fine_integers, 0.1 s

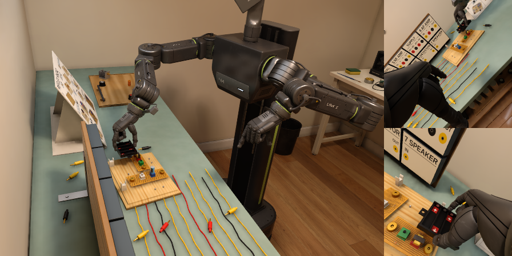R 642 22 76, 4 20 -98, 99 -17 0, 36, tips 12 6 105, 12 71 105, 5 38 52, -9 35 47, -18 35 43. L 379 362 181, 0 0 -100, -91 42 0, 60, tips 13 11 103, 13 -88 104, 5 -36 62, -9 -33 56, -18 -33 51. Base. Camera 1073 869 679, -57 -66 -48, -78 62 8
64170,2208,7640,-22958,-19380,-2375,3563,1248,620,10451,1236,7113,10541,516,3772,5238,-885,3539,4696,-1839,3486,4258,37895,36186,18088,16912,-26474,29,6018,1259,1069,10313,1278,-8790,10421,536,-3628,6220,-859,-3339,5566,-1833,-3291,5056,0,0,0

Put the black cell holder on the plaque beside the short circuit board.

66450,5569,5195,-23019,-19351,-2553,2020,1249,2520,10252,1398,5159,10332,516,3774,5231,-904,3555,4687,-1802,3488,4242,37892,36165,18100,16906,-26481,36,6032,1322,1004,10345,1282,-8919,10372,541,-3611,6272,-834,-3340,5601,-1818,-3290,5048,4,8,-1
